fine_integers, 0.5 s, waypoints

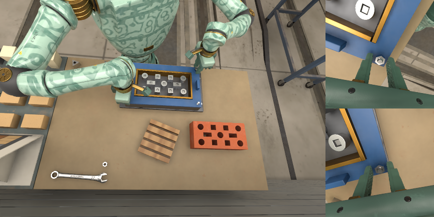R 381 -234 80, -1 0 -100, 82 -57 0, 28. L 393 125 80, 0 0 -100, -94 34 0, 28. Base. Camera 638 -282 691, -23 24 -94, 50 86 10
38109,-23399,8009,-27801,-14593,114,2813,39318,12490,7963,-17971,25732,-11,2814,0,0,0

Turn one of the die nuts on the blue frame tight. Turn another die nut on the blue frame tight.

38143,-23372,8002,-22544,-21895,82,2813,39376,12427,8029,-23408,20894,-91,2814,-3,11,6
